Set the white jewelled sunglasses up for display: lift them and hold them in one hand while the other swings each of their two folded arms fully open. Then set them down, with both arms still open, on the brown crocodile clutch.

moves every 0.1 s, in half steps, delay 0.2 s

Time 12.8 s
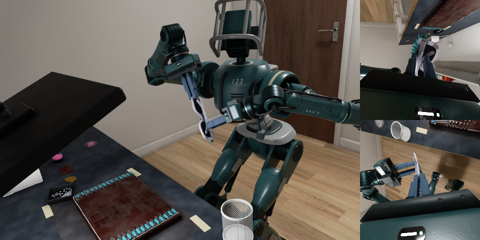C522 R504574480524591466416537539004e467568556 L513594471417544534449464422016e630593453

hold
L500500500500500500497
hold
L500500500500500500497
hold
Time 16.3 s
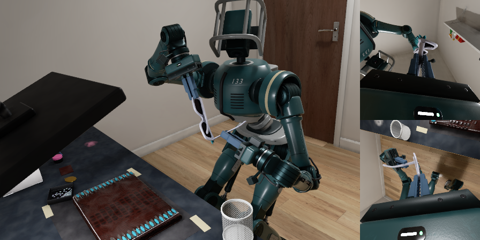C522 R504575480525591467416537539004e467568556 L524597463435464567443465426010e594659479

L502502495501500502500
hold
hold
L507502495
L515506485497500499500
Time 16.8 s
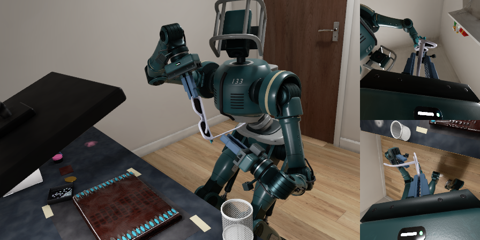C522 R504574480525591466416538539004e467567556 L524599461440457567443464426024e592660481

L533504474491496493500
L551496466479490487500
L565484463470484480500
L575472461462478475500
L566462475456476471500
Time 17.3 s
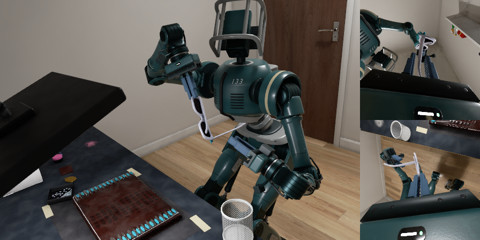C522 R504574480525591466416538539004e467567556 L531599456435465568444461427024e598657477

L546454490455476469500e557436455
L525448507456478471500
L509442522456476471500
L488446535455476469500
L471454544456476471500
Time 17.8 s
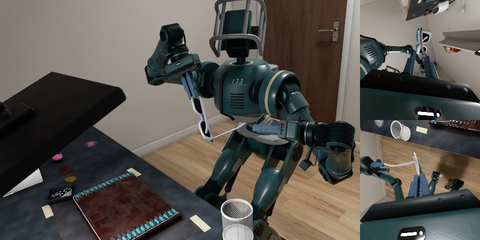C522 R504574480525591466416538539004e467567556 L546589451417512555448447434024e615640464

L451464550458478472500
L440476555459478474500
L435498548468484481500
L435518535483490490500
L436532522492496497500
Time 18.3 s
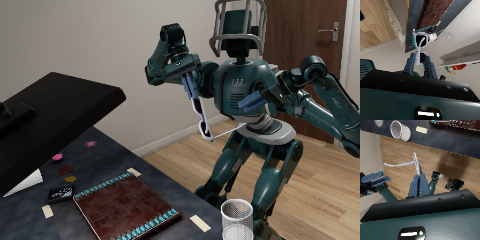C522 R504574480525591466416538539004e467567556 L536578464418553521445436446024e627609454

L440540516
L449536512501500502500
L463528509
L480514504
L492504501
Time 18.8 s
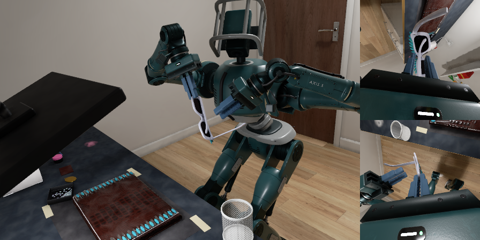C522 R504574480525591466416538539004e467567556 L520586471420559512444434450024e633581456

hold
hold
hold
L494504500499500498497
L487508501
L484512502
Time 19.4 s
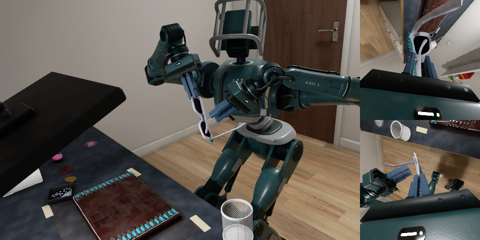C522 R504574480525591466416538539004e467567556 L517588471420558512444434449024e633577457

L481512501
L482512503499500498500
L486510503
L490508502
L494506500
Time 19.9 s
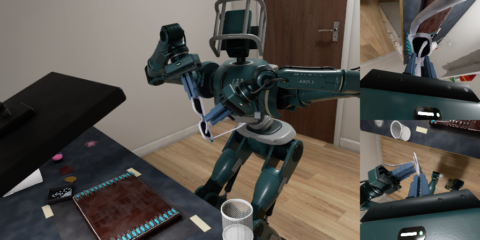C522 R504574480525591466416538539004e467567556 L513591472421560512443435450021e630568458

hold
hold
L500500500500500500497
hold
L500500500500500500497
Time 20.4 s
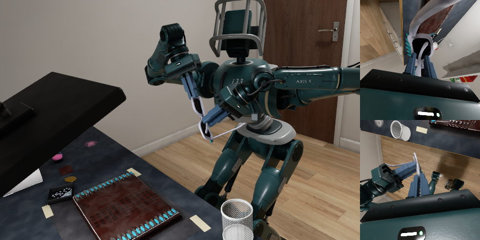C522 R504574480525591466416538539004e467567556 L511592472421560512443435450021e629566458

hold
L500500500500500500497
hold
L500500500500500500497
hold
